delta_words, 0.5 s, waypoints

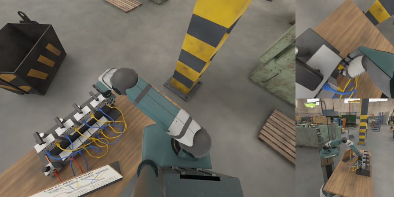R -320 811 366, -43 80 -42, 58 60 55, 7, tips 12 37 123, 21 59 125, 4 57 125. Base. Head 3 63. Camera 1812, 0 89 45, 100 0 0

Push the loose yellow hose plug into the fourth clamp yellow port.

R left 16 up 2 away 10 tipaway 0 close 7t505521492i499486494m501492497 B500500500
